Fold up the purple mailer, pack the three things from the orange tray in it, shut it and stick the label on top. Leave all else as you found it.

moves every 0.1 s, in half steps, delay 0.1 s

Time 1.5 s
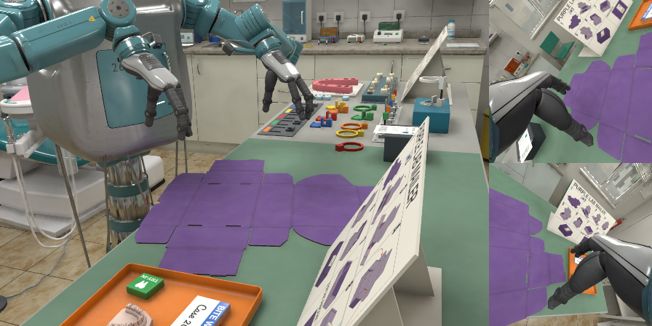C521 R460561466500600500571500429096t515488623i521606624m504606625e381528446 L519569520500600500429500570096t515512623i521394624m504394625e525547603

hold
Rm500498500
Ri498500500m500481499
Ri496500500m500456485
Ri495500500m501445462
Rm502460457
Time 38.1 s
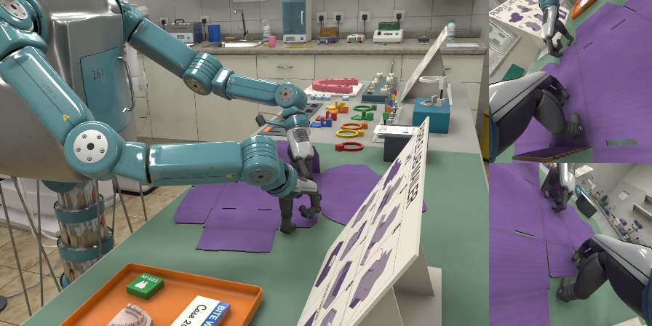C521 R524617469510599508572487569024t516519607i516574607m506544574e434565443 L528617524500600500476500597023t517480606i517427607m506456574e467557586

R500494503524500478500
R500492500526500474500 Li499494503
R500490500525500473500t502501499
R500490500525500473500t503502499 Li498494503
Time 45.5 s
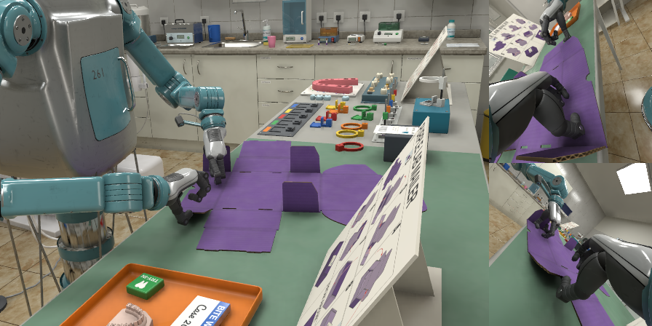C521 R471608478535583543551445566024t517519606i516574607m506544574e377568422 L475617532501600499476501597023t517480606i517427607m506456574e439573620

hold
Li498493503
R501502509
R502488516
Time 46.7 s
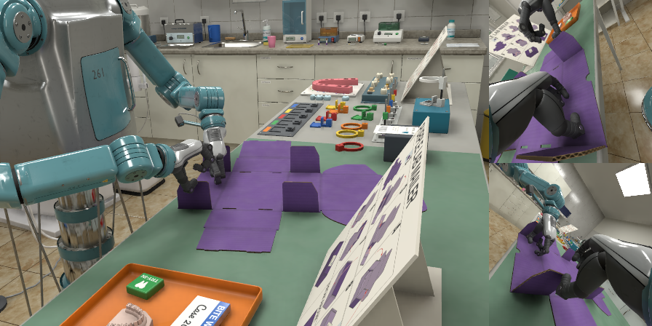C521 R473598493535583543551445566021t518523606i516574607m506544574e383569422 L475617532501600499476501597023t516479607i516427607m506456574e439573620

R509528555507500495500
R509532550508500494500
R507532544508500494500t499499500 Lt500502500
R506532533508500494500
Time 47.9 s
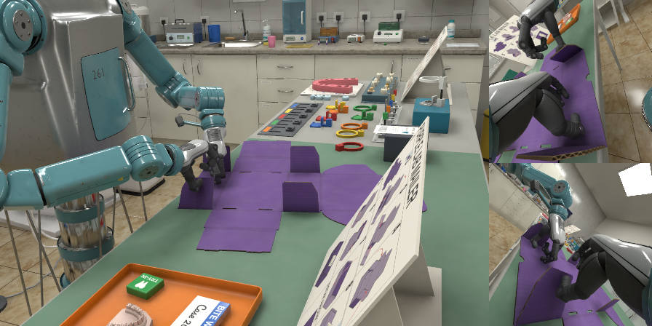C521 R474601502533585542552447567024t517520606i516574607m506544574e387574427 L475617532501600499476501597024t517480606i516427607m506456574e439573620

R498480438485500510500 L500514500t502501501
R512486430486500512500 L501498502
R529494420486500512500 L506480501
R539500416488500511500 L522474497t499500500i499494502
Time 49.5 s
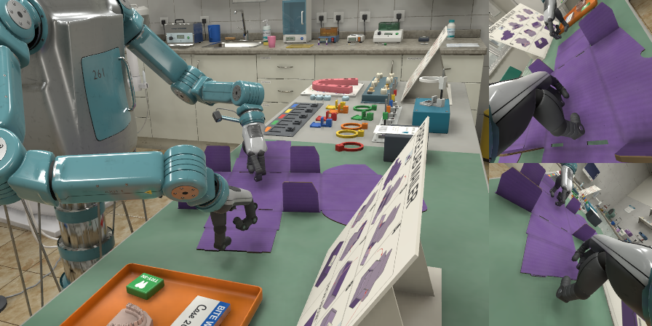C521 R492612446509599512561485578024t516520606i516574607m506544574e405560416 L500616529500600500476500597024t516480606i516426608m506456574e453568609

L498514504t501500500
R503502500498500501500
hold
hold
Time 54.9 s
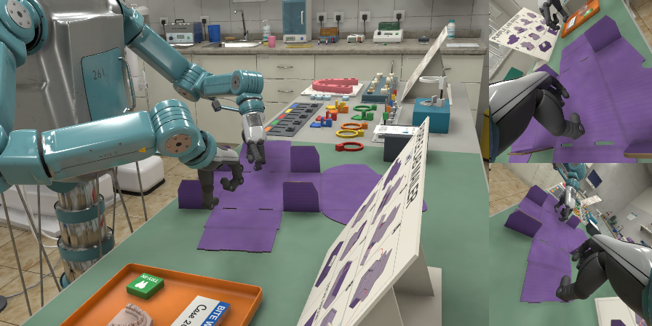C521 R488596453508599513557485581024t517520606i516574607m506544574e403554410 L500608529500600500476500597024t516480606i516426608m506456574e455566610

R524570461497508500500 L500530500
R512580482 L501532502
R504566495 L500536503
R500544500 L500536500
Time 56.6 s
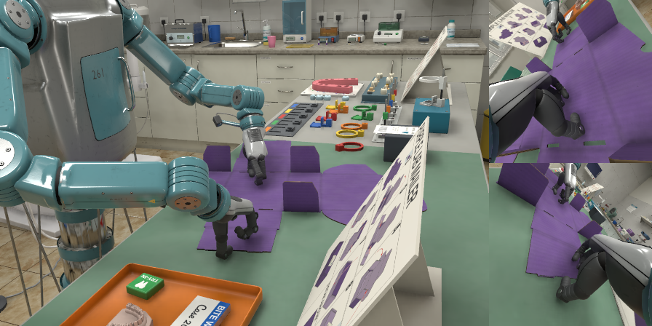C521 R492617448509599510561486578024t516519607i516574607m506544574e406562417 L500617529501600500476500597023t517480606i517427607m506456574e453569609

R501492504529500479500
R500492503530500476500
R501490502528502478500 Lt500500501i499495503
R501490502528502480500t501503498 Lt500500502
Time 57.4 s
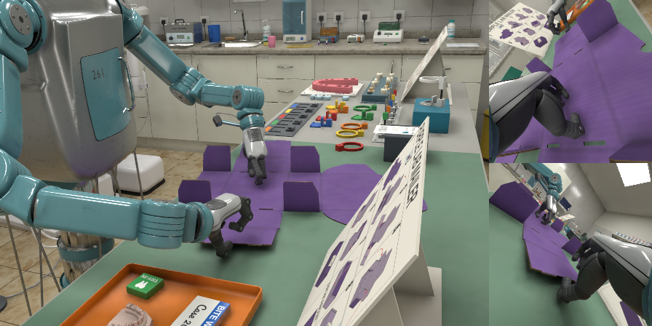C521 R493610449533585541552447567024t515520606i516574607m506544574e399568422 L500617529501600500476501597023t516480606i517427607m506456574e453569609

R504478517t503502500
Rt503501500 Li499493503
hold
Lt500500501
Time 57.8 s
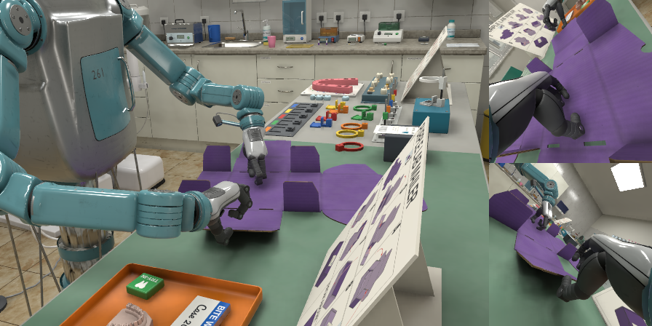C521 R493605450535583543551445566023t516521605i516574607m506544574e398568421 L500617529501600499476501597023t517480607i517427607m506456574e452569609

R503500510t503500501 Li499492503
R507486520
R508470531 Li498492503
R508464543e499492491
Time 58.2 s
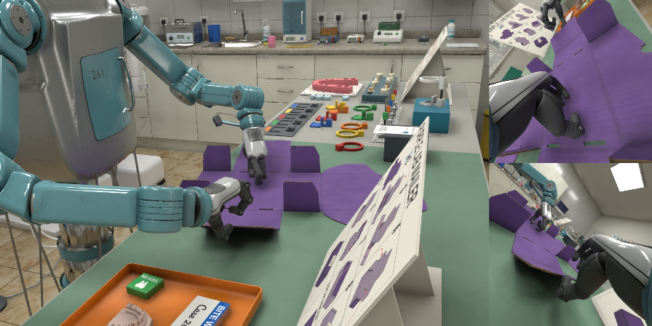C521 R493603452535583543551445566023t517520606i516574607m506544574e398568421 L500617529501600499476501597023t517480607i517427607m506456574e452569609

R509468547t502500501e500492493 Li498492503
R507482534
Rt501499502 Li498492503
hold
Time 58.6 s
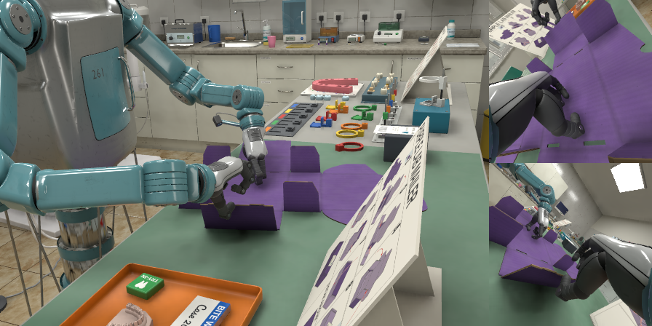C521 R494596459535583543551445566023t518521605i516574607m506544574e398566419 L500617529501600499476501597023t516480607i516427607m506456574e452569609

Lt500501500
R502504506t500499502 Li498492503
R505502521495500506500
R508502536486500512500
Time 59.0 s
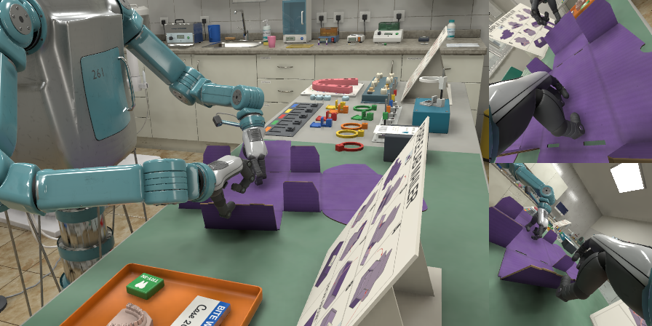C521 R494596459534584543552445566023t517520606i516574607m506544574e397566419 L500617529501600499476501597024t516480606i517427607m506456574e452569609

R509506540482500515500 Li498491504
R508508531478500518500t500498502
R504500495475500520500
R498492455473500521500 Lt501501501
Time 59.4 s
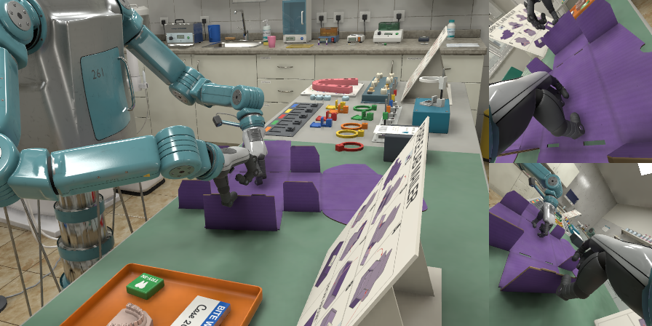C521 R495596465524593529557462573022t517522606i516574607m506544574e403562416 L500617529501600499476501597024t516480606i516426607m506456574e452569609

R494496433480500517500t500497501
R490502434485500510500t499500499 L498512501
R477486477492494506500 L498490501i498491504
R462464527495490503500 L498462501t501501501
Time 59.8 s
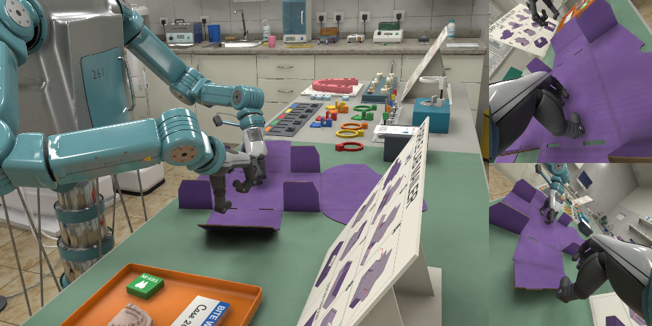C521 R493595452513598516560479577025t516519607i516574607m506544574e405555411 L500617529501600499476501597024t517480607i516425608m506456574e452569609

R450460557497486502500 L500442500i499496501
R443470565497484502500 L500436500t499500500i501506498
R452480556498486504500 L500448500i501508497
R464488540500490503500 L502462499t499499499
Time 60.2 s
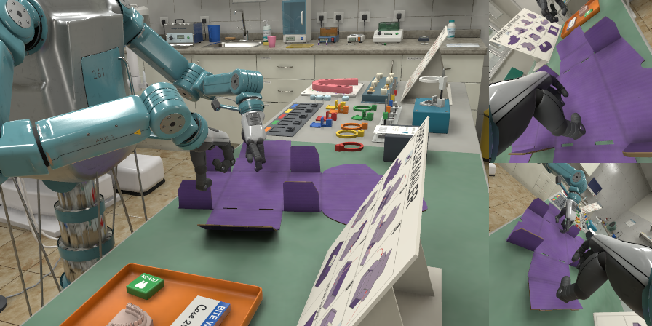C521 R482588464510598514552482584024t516520607i516574607m506544574e402551408 L500606529500600500476500597027t517481607i516422610m506456574e455566610

R482492523 L500480500
Li500501499
R500500500
hold
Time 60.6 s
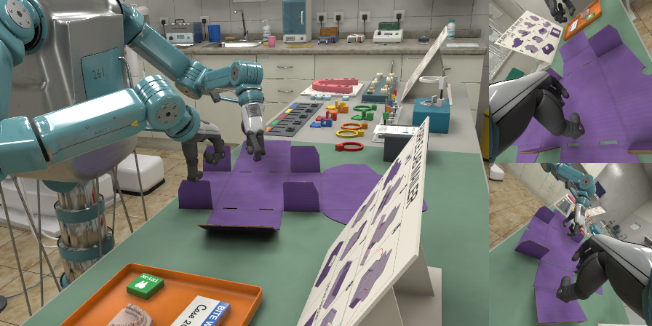C521 R478586468509599515549483585024t516520607i516574607m506544574e401551408 L500602529500600500476500597024t516480606i516426608m506456574e456565611

hold
Rt501499504i499503506
Rt501491513i498513515
Rt502480517i498524516
Rt498472511i500526508
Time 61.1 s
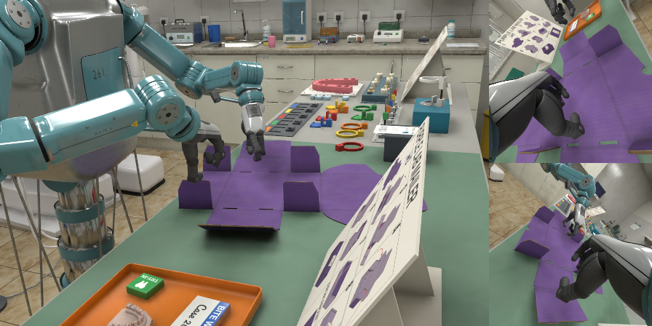C521 R478586468509598515549483585029t517517612i515580616m506544574e401551408 L500602529500600500476500597024t516480606i516426607m506456574e456565611

Rt498478503i501515501
Rt498488499i501506499
hold
hold
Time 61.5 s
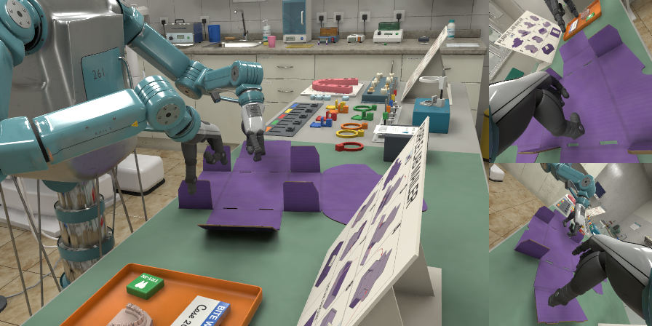C521 R478586468509598515549483585070t515489623i515605624m506544574e401551408 L500602529500600500476500597024t516480606i516426607m506456574e456565611

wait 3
Lt500501502i499499503
Lt501506509i498492511
Lt502516516i498480516
Lt500526515i500474512
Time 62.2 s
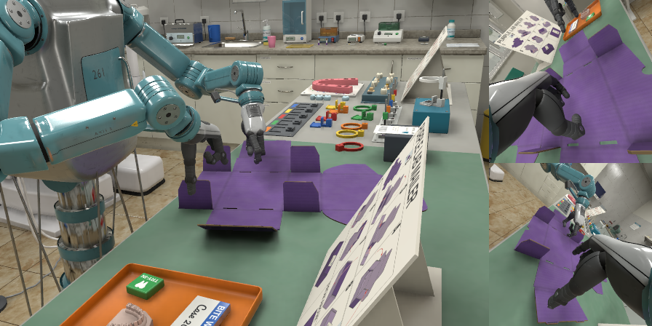C521 R478586468509598515549483585071t515488623i515606624m506544574e401551408 L500602529500600500476500597031t517484612i515420616m506456574e456565611

Lt499524507i501480504
Lt498516500
Li500497499
hold
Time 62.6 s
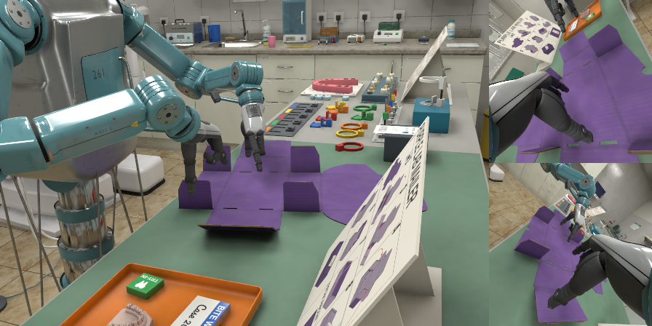C521 R478586468509598515549483585071t515488623i515606624m506544574e401551408 L500602529500600500476500597069t516510623i515396624m506456574e456565611

Lt499501500i500499500
hold
hold
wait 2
R495500511496496498500t500504501i500496501 L504496488494502499500t500499500i500501500
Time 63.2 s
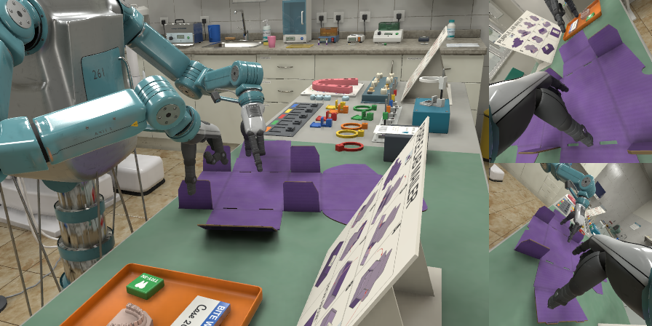C521 R478586468509598515549483585071t515488623i515606624m506544574e401551408 L500602529500600500476500597072t515512623i515394624m506456574e456565611

R489500520494492495500t500511502i500488502 L508494473492504499500t500494502i500506502
R487498524493490493500t500516501i500483501 L509492467489506498500t500489501i500511501
R487498524493490493500t500513500i500486500 L509492467489508498500t500485501i500515501
R487498524493492493500t500510500i500488500 L509492467489506498500i500512500
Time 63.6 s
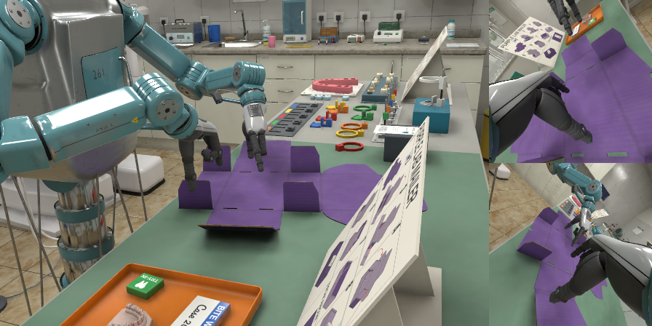C521 R477586471511599512545485588055t515498625i515593625m506544574e401551408 L501601524501600495479505598063t515506625i515401626m506456574e457565608

R487498524493492493500t500511500i500488500 L510492469489506498500t500490500i500511500
R487500524493490493500t500514500i500487500 L509492467489506498500t500489500i500512500
R486500522493490493500i500489500 L509492467489506498500t500488500i500511500
R486498522493492493500t500509500i500495500 L509490467489506498500t500490500i500512500
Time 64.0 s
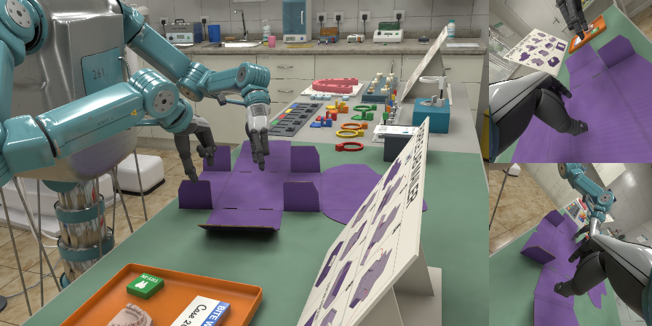C521 R474586476516598507538487592032t515513625i515577625m506544574e402552409 L503599517502599487484513598039t515491625i515418626m506456574e458565603

R487498524491492494500t500498500i500499500 L510490469489506498500t500491500i500512500
R487498524491490494500t500507499i501490499m500500499 L510492469489508498500t500491500i500511500
R487500524493490493500t500501500i500498500m500500501 L510494469487508499500t500490500i500506500
R487500524493490493500t500507499i500495499m500499500 L507494468487506499500t500497499i500505499
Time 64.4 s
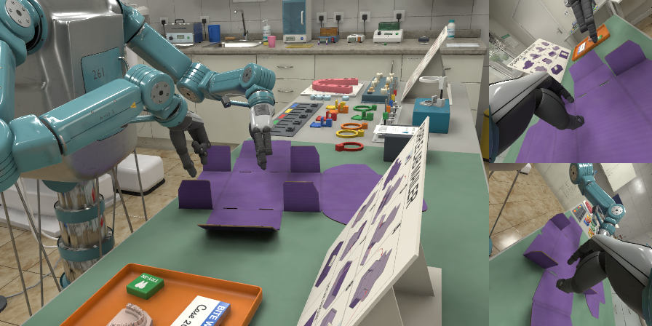C521 R472585481521598502531492595023t515519624i515571625m506544574e404554410 L505597510502598479489522597020t515479625i515432626m506456574e460565598

R486500522493492493500t500501500i500503500m500500501 L507496468489506498500t501486496i502516495m500500498
R485502523493492493500 L510502469489506498500t500497500i500501500m499500500
R485504523494490495500 L511510470489506498500t501491498i501506498m500500499
R485506523494490495500 L510520476492504499500t500504501i499492502m500500501
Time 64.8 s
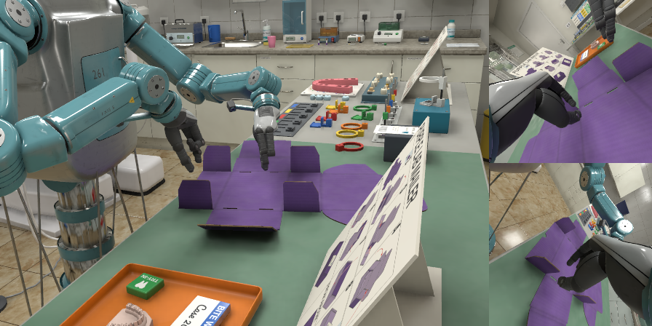C521 R469586485526597498525496597018t515524624i516569625m506544574e405555412 L507596502501595470494530595003t516468623i516443623m506456573e460565592

R483512522493492493500 L507528485t499503501
R481520518494494495500 L505534494499502498500
R482526513496496498500 L503536498t500501501
R487526506 L502530499500500500500
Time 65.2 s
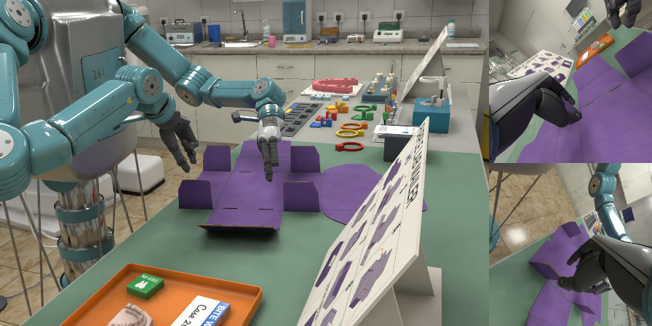C521 R465588490530595495518500598018t515523624i516570625m506544575e406558414 L509602499501594466497534594010t515471624i516436625m506456574e460565587

R490522503 L502522499
hold
R498504501
hold
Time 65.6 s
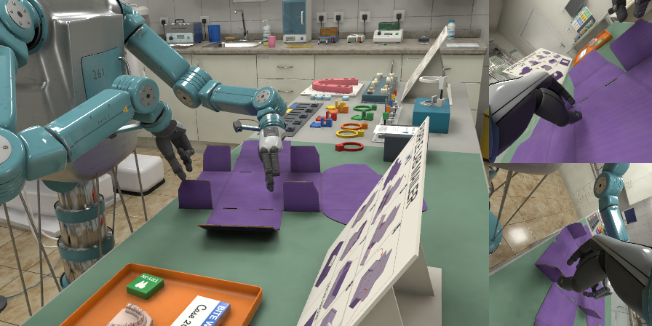C521 R463593491530595494518500598018t515523624i516570625m506544575e403559414 L509607498501594466497534594010t515471625i515436625m506456574e459566586

L501502502
hold
L500500500
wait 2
R500498500 L500498500
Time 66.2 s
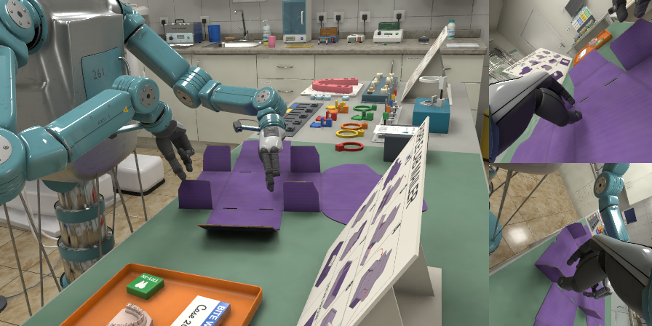C521 R463593491530595494518500598018t515523624i516570625m506544575e403559415 L509607499501594466497534594010t515471625i515436625m506456574e459566586

hold
hold
hold
R503512498 L500514500
R508524497t500502500i500499500 L502528499
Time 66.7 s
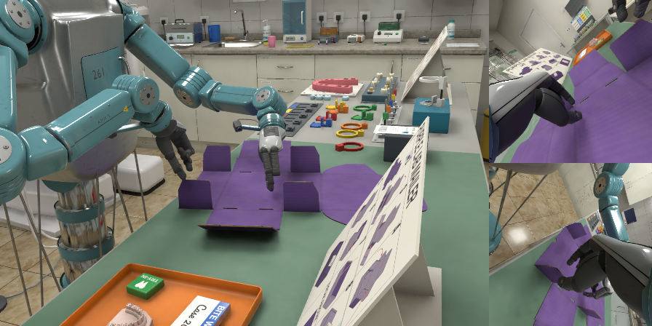C521 R463592491530595494518500598018t515523624i516570625m506544575e404559414 L509606499501594466497534594010t515471625i515436625m506456574e459566586

R510536497t500504500i500497500 L500530500
R513542498t500504500 L500522500
R511536502t500504500i500497500 L500514500
R510524503t499503500i499497500
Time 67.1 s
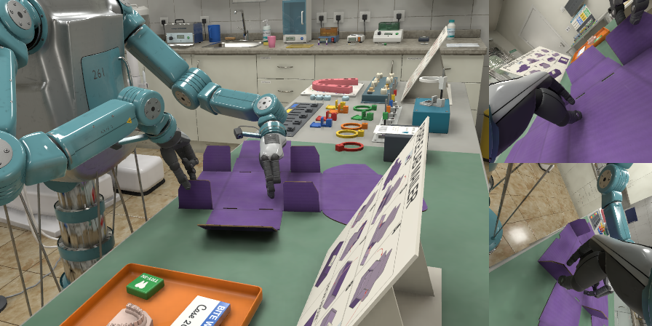C521 R465599490530595494518500598014t515527624i516568625m506544575e403561416 L510611499501594466496534594009t516470624i515436625m506456574e458566584

R507512503t499503500 Lt499502500
R502504503t500503500i500497500 Lt499503500
R501500504t500503500i500496500
R501498504t500503500
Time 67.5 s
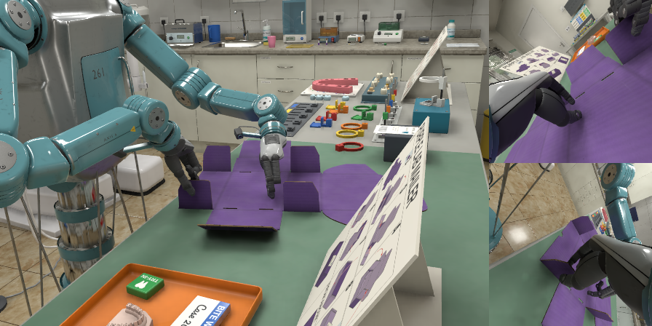C521 R466603491530595494518500598009t515530624i515565625m506544575e403562417 L510611499501594466497534594008t516469624i515436625m506456574e458566584

Rt500503500i500496500 Lt498504501
R503500500t500503500i500496500
Rt500503500i500496500
R502500499501500502500t500504500i500496500 Lt498504502
